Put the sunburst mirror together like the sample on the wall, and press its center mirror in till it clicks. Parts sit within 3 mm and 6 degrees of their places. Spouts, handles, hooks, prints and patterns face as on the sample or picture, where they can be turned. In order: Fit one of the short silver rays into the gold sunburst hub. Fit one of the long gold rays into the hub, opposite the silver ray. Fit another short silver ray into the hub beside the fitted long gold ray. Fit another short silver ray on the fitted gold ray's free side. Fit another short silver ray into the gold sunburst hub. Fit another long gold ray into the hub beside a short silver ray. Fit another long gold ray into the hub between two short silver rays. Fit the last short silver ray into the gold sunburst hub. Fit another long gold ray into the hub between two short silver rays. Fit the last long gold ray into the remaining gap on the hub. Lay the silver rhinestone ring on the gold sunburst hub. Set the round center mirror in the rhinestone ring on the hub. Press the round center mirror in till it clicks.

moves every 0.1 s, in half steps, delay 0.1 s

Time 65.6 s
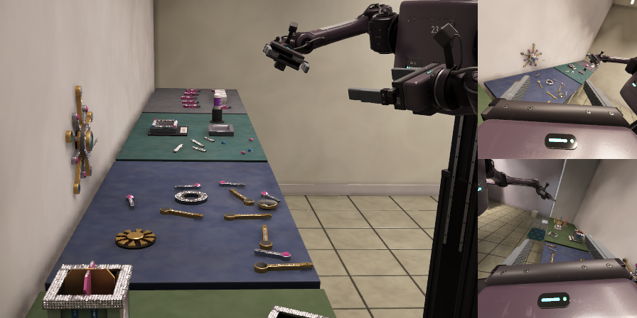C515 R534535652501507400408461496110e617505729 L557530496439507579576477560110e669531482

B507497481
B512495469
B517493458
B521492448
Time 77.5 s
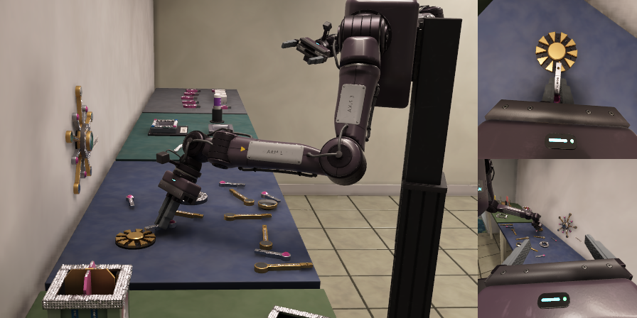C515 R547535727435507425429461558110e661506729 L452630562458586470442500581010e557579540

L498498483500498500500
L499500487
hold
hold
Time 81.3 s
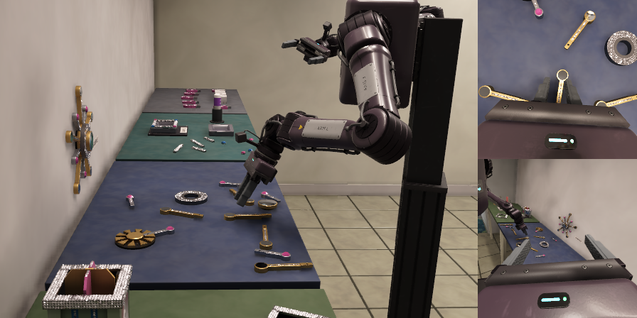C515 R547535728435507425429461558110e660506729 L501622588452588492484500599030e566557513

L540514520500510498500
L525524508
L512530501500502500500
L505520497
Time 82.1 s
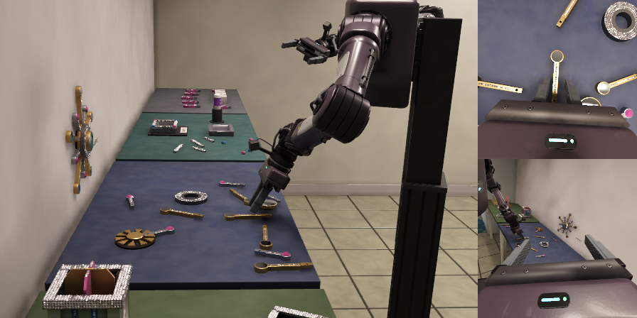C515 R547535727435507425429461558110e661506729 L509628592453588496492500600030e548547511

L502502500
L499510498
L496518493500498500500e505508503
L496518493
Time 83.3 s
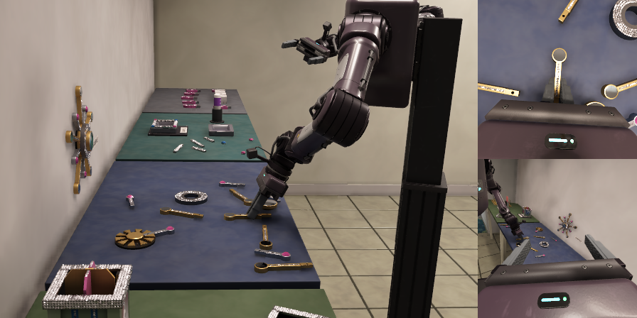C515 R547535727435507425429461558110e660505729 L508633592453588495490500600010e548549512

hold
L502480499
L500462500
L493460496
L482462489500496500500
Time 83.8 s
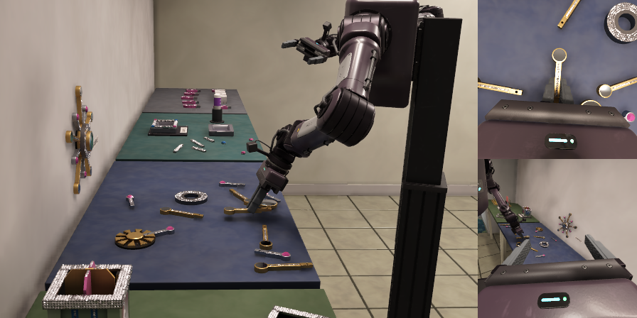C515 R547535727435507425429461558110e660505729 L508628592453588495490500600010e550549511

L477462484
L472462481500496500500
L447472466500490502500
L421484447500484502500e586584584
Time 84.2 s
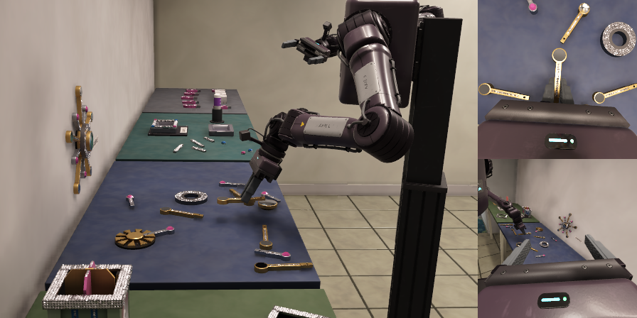C515 R547535727435507425429461558110e661505729 L502620588454589494487500599010e570557514

L408492440500482502500e553588602
L404496439500482502500e512576600
L406498441500484500500e476560585
L406498439500484500500e451542564
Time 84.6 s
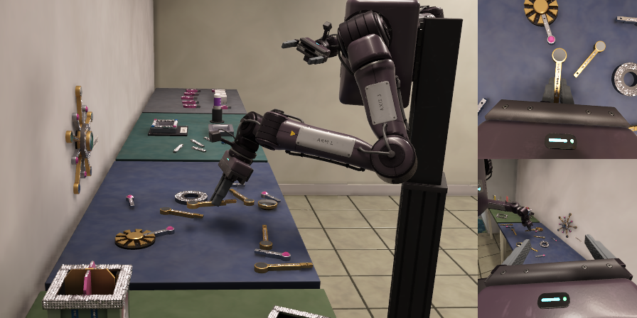C515 R547535728435507425429461558110e660506729 L482619576455588488474500597010e583576535

L406498439500482502500e436526542
L408496442500482502500e426516525
L408496442500482502500
L406496439500482502500
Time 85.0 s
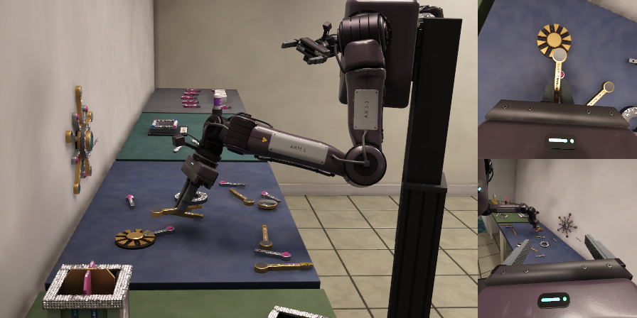C515 R547535728435507425429461558110e660506729 L461619563457588482462500592010e569583546

L406496439500484502500
L408496440500484502500
L408498440500484502500
L408500442500482502500
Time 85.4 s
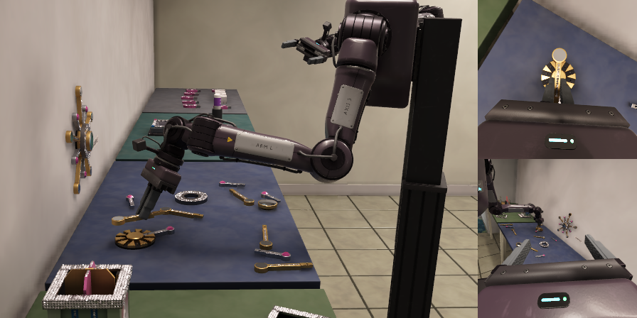C515 R547535727435507425429461558110e661506729 L440619550459588476450500587010e550580546

L418518448500484502500
L433538456500488502500
L462544470500492502500
L489538487
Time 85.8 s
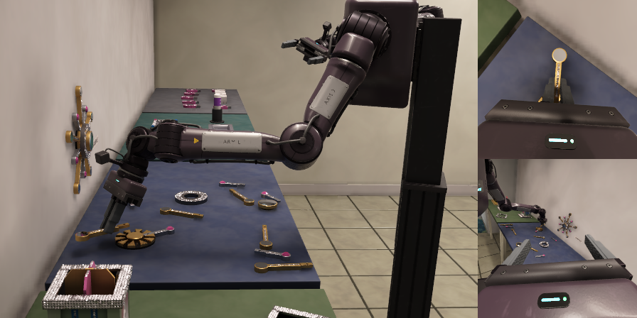C515 R547535727435507425429461558110e661506729 L423625540462588472441500581010e533572544

L501522494
L502506499
hold
hold
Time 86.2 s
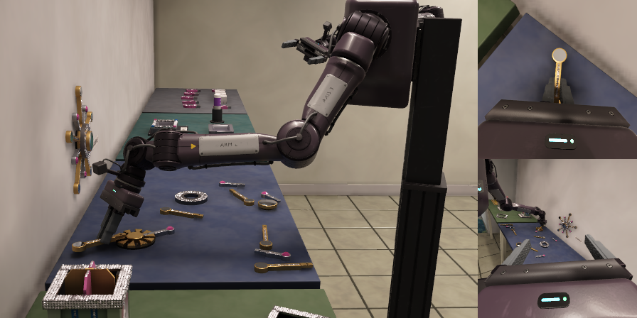C515 R547535727435507425429461558110e661506729 L423630539462588472441500581010e532571544

L502504500
L502510499
L502514499
L500514498e498502508
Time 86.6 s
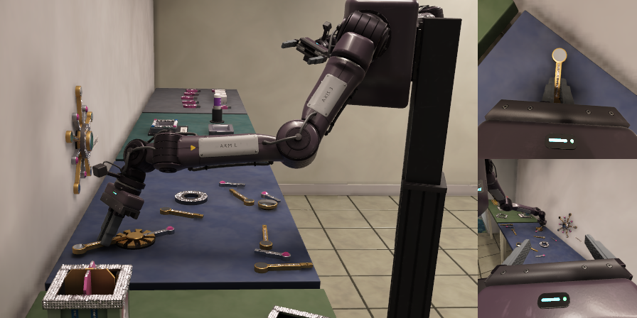C515 R547535727435507425429461558110e661506729 L423632539462588472441500581010e532571544

L502508499
L502502499
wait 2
L502500499500500500520
hold
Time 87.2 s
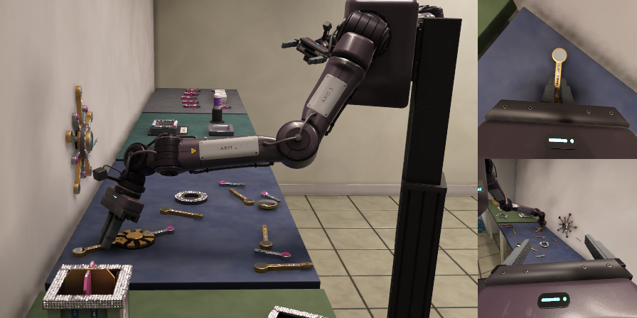C515 R547535727435507425429461558110e661505729 L423633539462588472441500581010e532571545

hold
hold
hold
hold
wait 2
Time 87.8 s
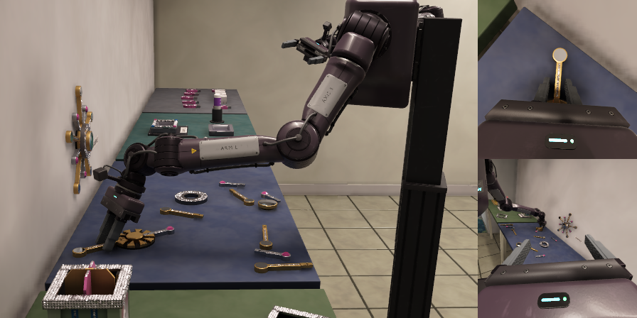C515 R547535727435507425429461558110e661505729 L423633539462588472441500581030e532571545

L500482500
L500462502500502500500
L501444511500510500500
L502438523500520502500
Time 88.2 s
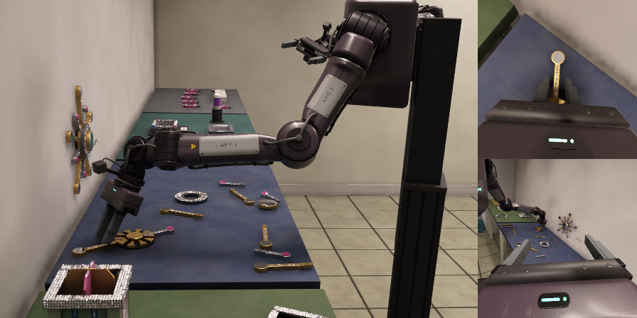C515 R547535727435507425429461558110e661506729 L422628540461588473442500582030e532571545

L501456535500528502500
L499482543500534500500
L498496547500536500500
L500498549500536502500
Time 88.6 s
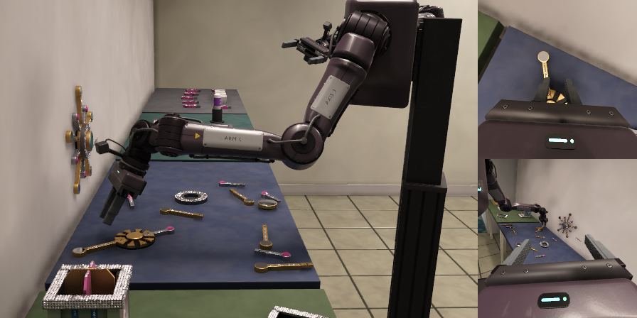C515 R547535727435507425429461558110e661505729 L422620548455588482462500593030e533572545

L502500550500536502500e505506505
L500500548501536502500e502504507
L500498548501536502500e499500506
L503498546500536502500
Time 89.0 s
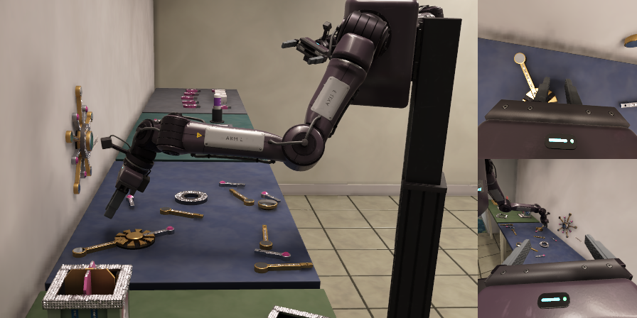C515 R547535727435507425429461558110e661505729 L422620559451587495489500599030e534573545

L502500548501538502500
L501498546501536502500
L503498546501536502500
L502498548501536502500
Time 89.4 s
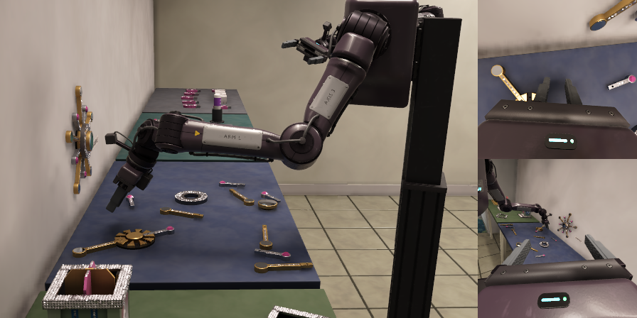C515 R547535727435507425429461558110e661505729 L422620570450586509518500598030e533572545

L502498548502536500500e481496512
L504498549502536500500e480494514
L504498549501536502500e479490511
L505498547500536502500e476488513
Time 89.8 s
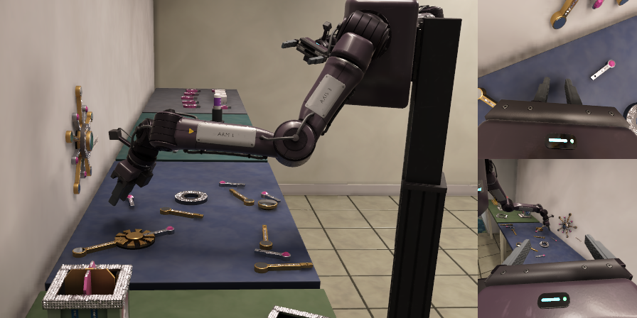C515 R547535727435507425429461558110e661506729 L422620581453585523544500590030e530571547

L505498547501536502500e474488514
L505498547502536500500e471486515
L505500545502536500500e468482519
L505498547501536502500e468480521
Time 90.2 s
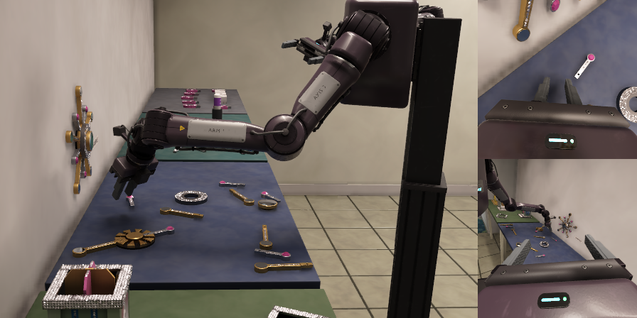C515 R547535727435507425429461558110e661506729 L423620592461585536568500574030e525569550

L507498547501538502500e465478522
L507498547502538500500e460470519
L507498545502536500500e455460513
L506500543502534500500e455454515
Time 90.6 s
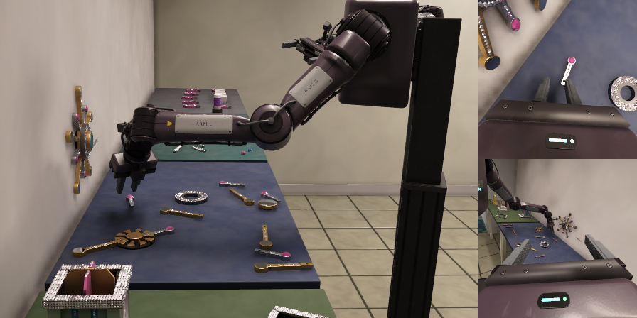C515 R547535727435507425429461558110e661505729 L424620603472584547586500551030e518564554

L508508543502534500500e454454528
L507516539502532500500e455454538
L505524522502520500500e469466531
L503526505e485482517
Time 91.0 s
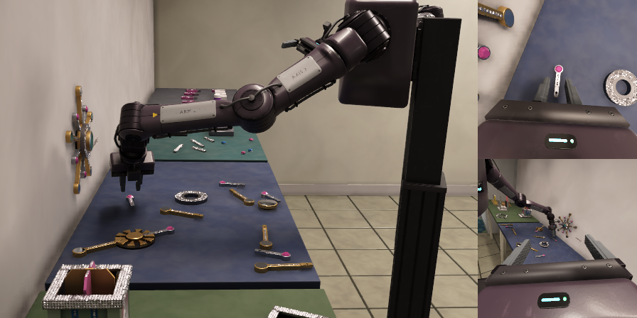C515 R547535728435507425429461558110e661505729 L425623612484583553596500529030e508554559

L505518497
hold
hold
hold
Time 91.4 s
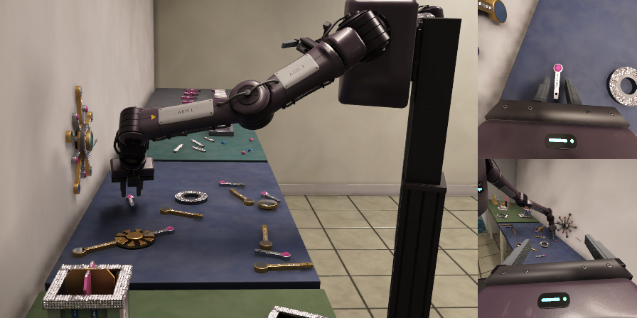C515 R547535727435507425429461558110e661505729 L425626612485583554596500528030e507552560

hold
hold
hold
L502496499
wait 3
L501510504
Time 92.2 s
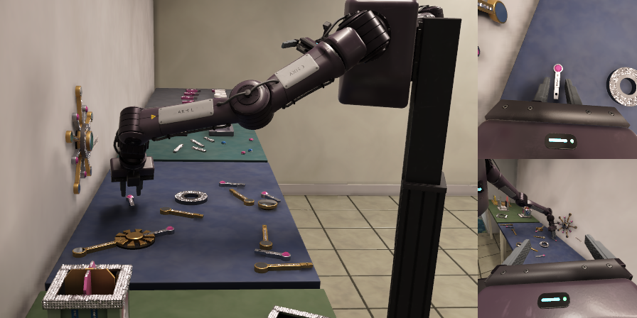C515 R547535727435507425429461558110e661505729 L425626612485583554596500528030e507552561

L499522510
L499524510
L502518509500500500470
L501510504
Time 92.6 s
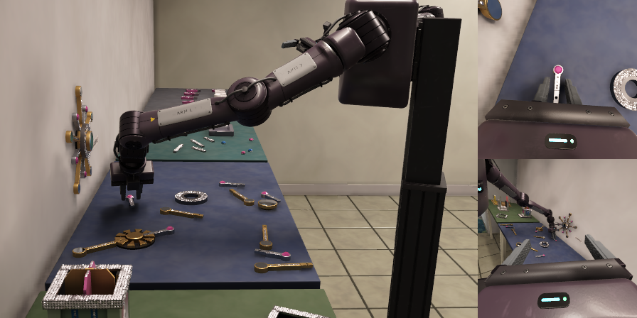C515 R547535728435507425429461558110e661505729 L425630614485583554596500528030e505551564

L502506500
hold
hold
hold
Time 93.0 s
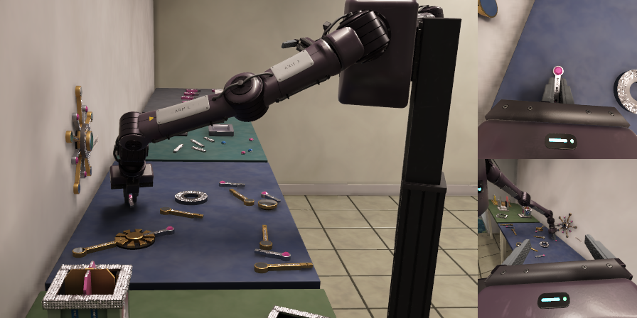C515 R547535728435507425429461558110e661505729 L424632615485583554596500528010e504549567

hold
hold
hold
L505500497
L507500496
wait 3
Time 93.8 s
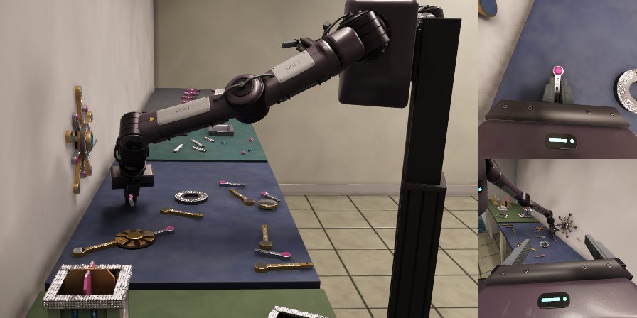C515 R547535728435507425429461558110e661505729 L424632615485583554596500528010e504550566

L504482499
L503464495e503496470
L502446482502490500500
L503440466502480499500
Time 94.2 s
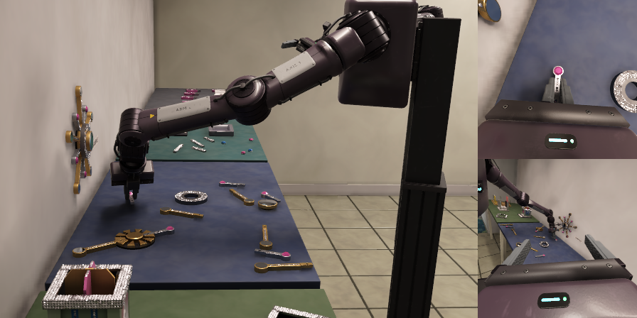C515 R547535728435507425429461558110e661506729 L424629615484583553596500528010e505550562

L500458451500472500500
L496482443500468500500
L494494441502466500500
L495498439502464500500
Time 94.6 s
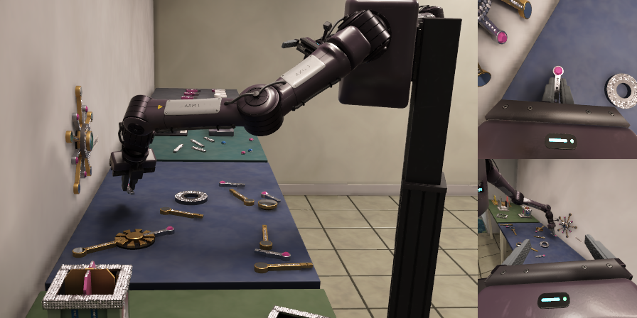C515 R547535727435507425429461558110e661506729 L424620605474583549588499547010e512553547

L497500437500464500500
L497498439500466500500
L497498439500466500500
L497498437500464500500
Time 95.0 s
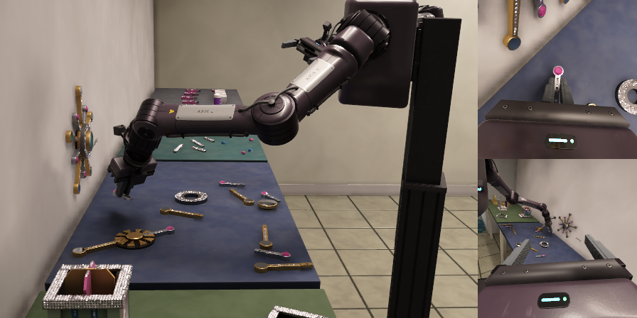C515 R547535727435507425429461558110e661506729 L423620591462583541573499569010e519556538

L497500437500464502500
L499500438500466502500
L499498438500464500500e523506483
L497498437500464500500e519506488
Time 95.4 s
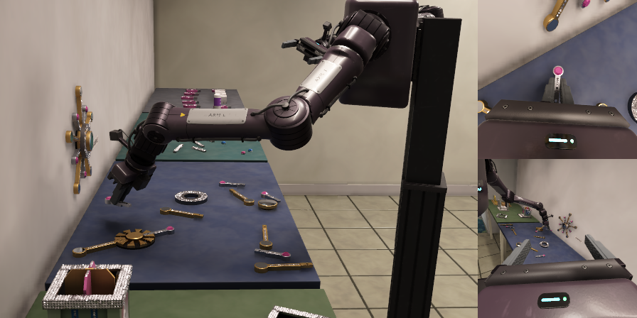C515 R547535727435507425429461558110e661506729 L422620578452583529551499586010e526556531

L497500437500466500500e517502488
L500500436500466500500
L500500436500464500500
L501502438500464500500
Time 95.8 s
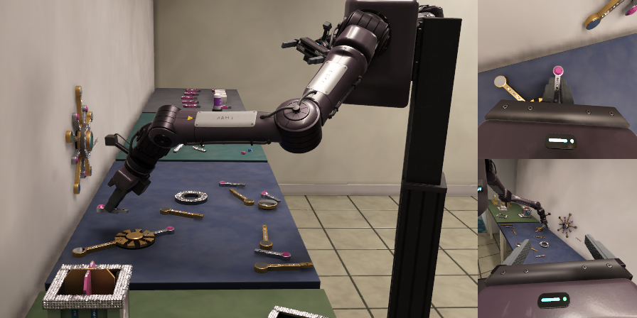C515 R547535727435507425429461558110e661505729 L421620564446583515526499597010e530557527

L502518445498468500500
L502534453498474500500
L501538473500486500500
L502532492500496502500
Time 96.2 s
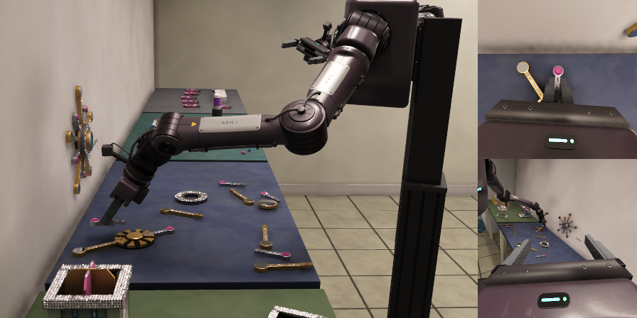C515 R547535727435507425429461558110e661505729 L421624551445583501502499600010e532558526

L502516499
hold
hold
L502498500
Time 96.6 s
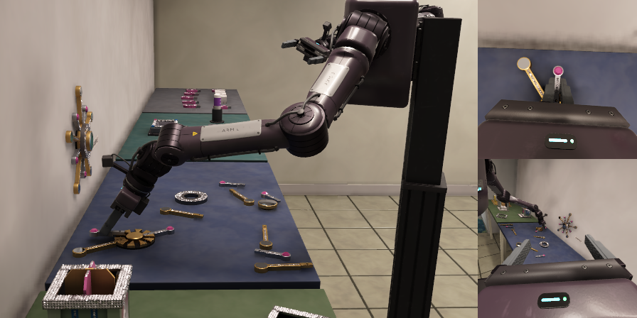C515 R547535727435507425429461558110e661505729 L421629550444583500500500600010e533559527

hold
hold
L500498500
L498498501
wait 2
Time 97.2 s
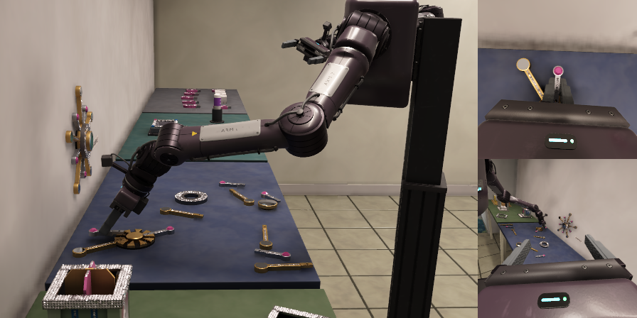C515 R547535727435507425429461558110e661505729 L420628550444583500500500600010e532559527

hold
L504504499
L504510499
L502516499
L502516499
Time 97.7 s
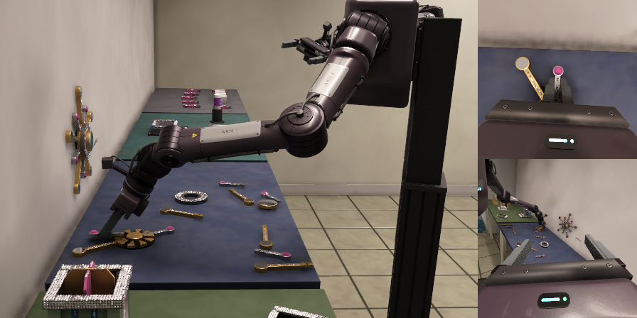C515 R547535727435507425429461558110e661505729 L421630550444583500500500600010e532559528

L502510499
hold
hold
L502500500500500500520
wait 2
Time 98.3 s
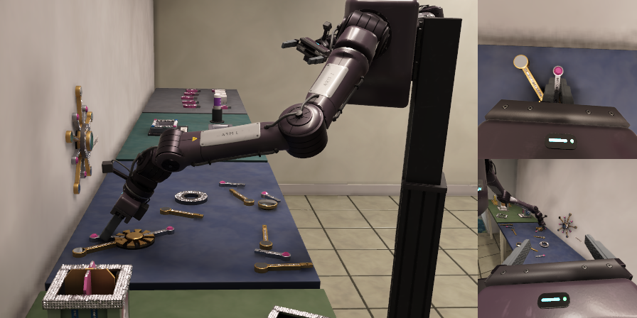C515 R547535727435507425429461558110e661505729 L421632550444583500500500600010e532560528

L500498498
hold
hold
hold
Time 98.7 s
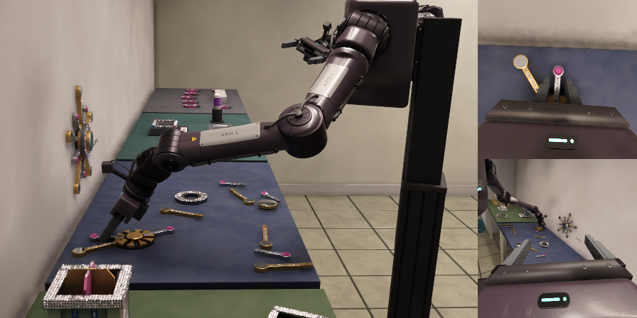C515 R547535727435507425429461558110e661505729 L421632550444583500500500600030e532560528

hold
L502482500
L503462503
L513440514e507494487
L526430529500502498500
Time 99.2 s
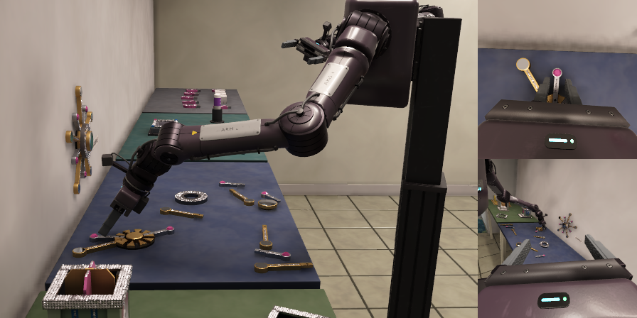C515 R547535727435507425429461558110e661505729 L421627551444583500500500600030e533558527

L542446554
L555474576500504498500
L561492586
L563498586500504500500e516522510
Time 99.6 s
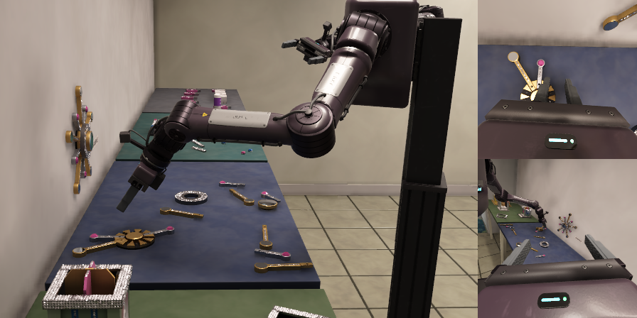C515 R547535727435507425429461558110e661505729 L431617565445583502502500600030e536558524

L563500586500504498500e515526514
L563500586500504498500e510526519
L563500586500504498500e507526522
L563500584500504498500e506526526
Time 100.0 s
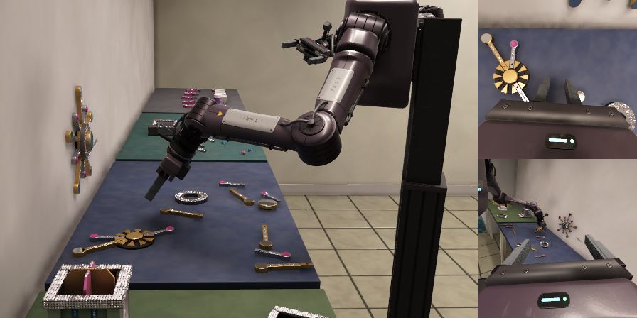C515 R547535727435507425429461558110e661506729 L445617584446584503505500600030e539563527

L561500584500504498500e507528531
L561500586500504498500e505530536
L561500586500504500500e503530538
L561498584500504500500
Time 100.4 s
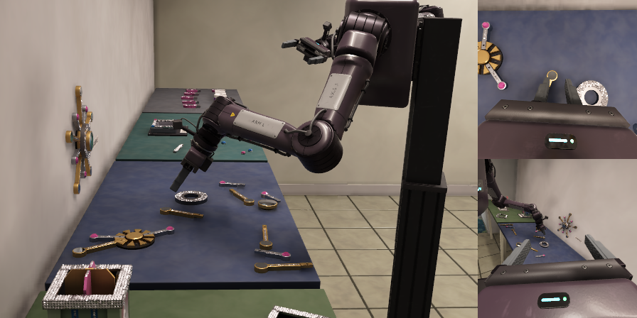C515 R547535727435507425429461558110e661505729 L458617603447584505508499600030e541569533

L563500584500504498500
L563500584500504498500
L561500584500506498500
L561500584
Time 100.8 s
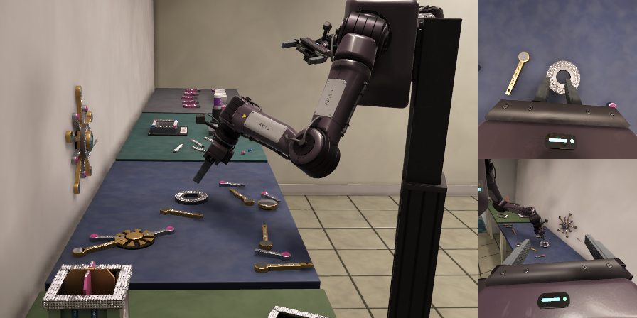C515 R547535728435507425429461558110e661506729 L472617623447585506511500599030e541575543

L561500584500504498500
L562500582
L564500582500504500500
L560504581500504500500
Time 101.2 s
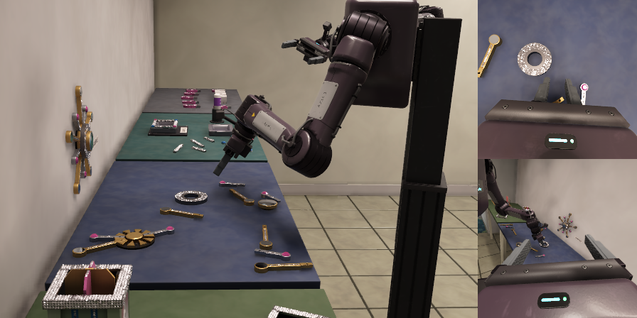C515 R547535728435507425429461558110e661506729 L486617642448585507514500599030e538579554

L554518573500504498500
L544534561500504498500
L527538534
L509532506
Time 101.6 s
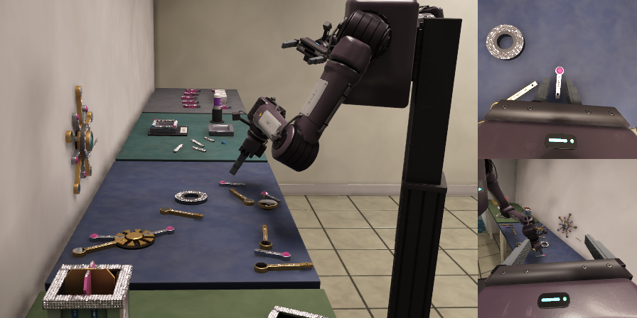C515 R547535728435507425429461558110e661506729 L497623658449586509517500599030e533578565

L501518496
hold
hold
hold
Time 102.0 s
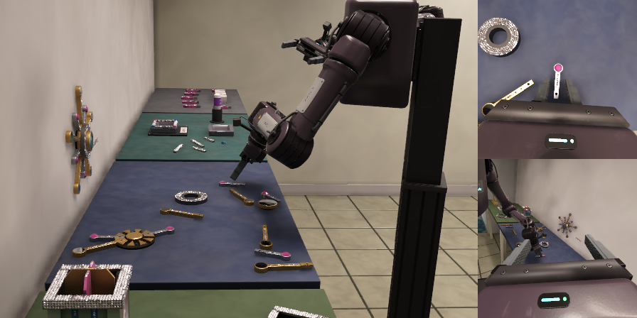C515 R547535727435507425429461558110e661506729 L497626658449586509517500599030e530577565

L498510500
L492522500
L488524499
L492520500500500500470
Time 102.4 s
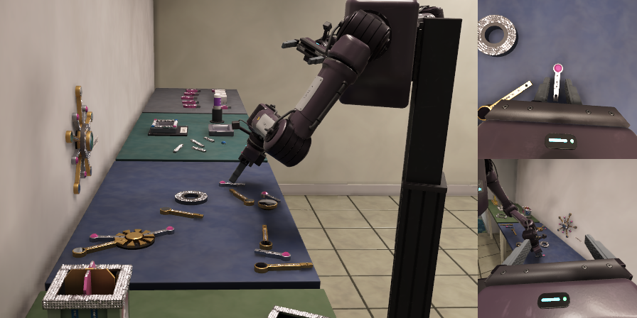C515 R547535728435507425429461558110e661506729 L495629658449586509517500599030e528576566

L494512499
L499506498
hold
L500500498
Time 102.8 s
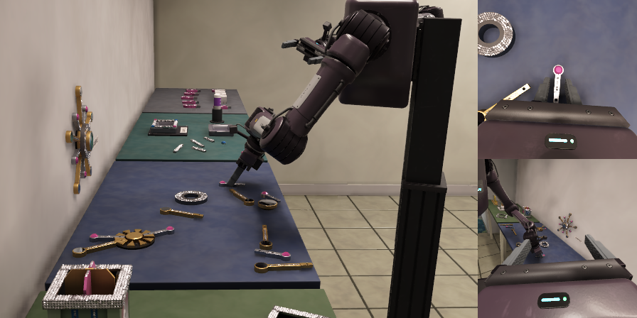C515 R547535728435507425429461558110e661506729 L494632658449586509517500599024e526574566

hold
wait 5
L501498496
hold
hold
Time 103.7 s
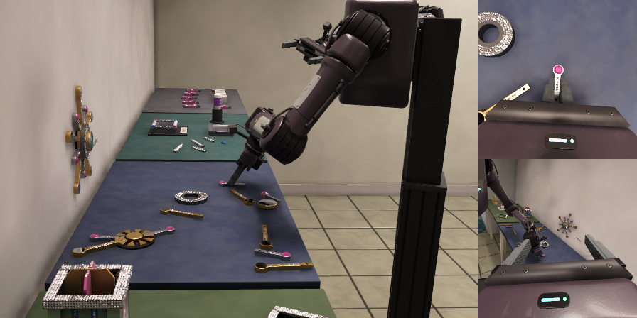C515 R547535728435507425429461558110e661506729 L494632658449586509517500599010e526574566

hold
L503480497
L501458494
L493438480500494500500
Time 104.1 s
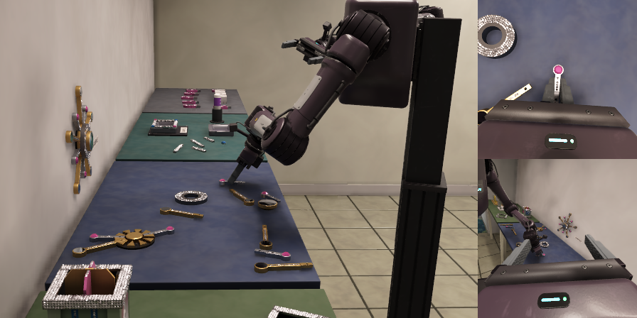C515 R547535728435507425429461558110e661506729 L494629658449586509517500599010e527575566

L480430456500486500500
L465450427500476500500
L454478404500468500500
L448494396500466502500
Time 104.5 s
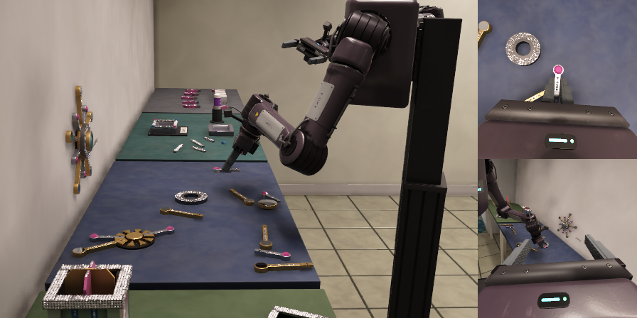C515 R547535728435507425429461558110e661506729 L488617646449586502503499600010e538581563

L448498396500466502500
L449498398500466500500
L452498397500468500500
L452498397500468502500
